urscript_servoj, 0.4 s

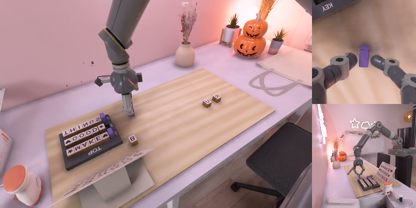R joints 4 53 7 85 -20 52 22, 679 8 55, -3 2 -100, 85 -53 -3, 21, tips 0 -23 176, 30 124 157, 0 21 178, -30 122 159. Torso joints 764. Base. Camera 208 214 510, 61 -44 -66, -62 -78 -5
servoj([0.0733, 0.9224, 0.1163, 1.4766, -0.3476, 0.9085, 0.3921])
rq_move(219)
set_thumb([0.000, -0.023, 0.176])
set_index([0.030, 0.124, 0.157])
set_middle([0.000, 0.021, 0.178])
set_ring([-0.030, 0.122, 0.159])
set_torso([0.764])
set_base([0.000, 0.000, 0.0000])

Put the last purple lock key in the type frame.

servoj([0.0731, 0.9253, 0.1159, 1.4785, -0.3454, 0.9004, 0.3953])
rq_move(229)
set_thumb([0.000, -0.019, 0.176])
set_index([0.030, 0.125, 0.157])
set_middle([0.000, 0.017, 0.178])
set_ring([-0.030, 0.124, 0.157])
set_base([0.000, 0.000, 0.0001])
